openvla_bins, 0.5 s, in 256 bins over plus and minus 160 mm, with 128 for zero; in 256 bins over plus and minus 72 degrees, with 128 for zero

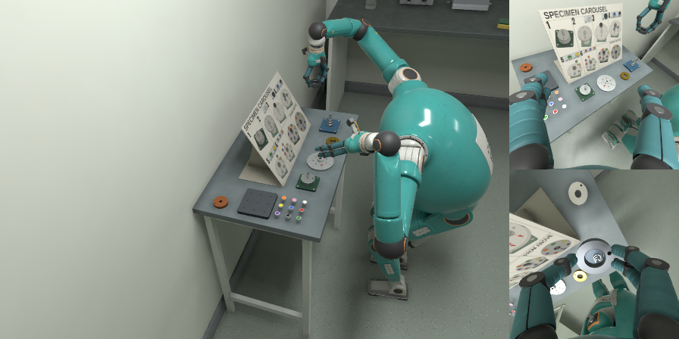R 264 -386 1787, 6 71 70, 78 -48 42, 48, tips 0 -32 145, 12 32 146, -12 33 146. L 271 -92 1324, -37 -9 92, 83 -48 28, 126, tips 0 75 145, 12 -74 147, -12 -74 147. Base. Camera 1143, -8 -74 -67

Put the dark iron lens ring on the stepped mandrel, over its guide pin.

177 205 137 126 120 118 67 128 128 128 128 128 128 128 128 128 128 128 128 128 128 128 255 128 128 128 128 128 128 128 128 128 128 128 128
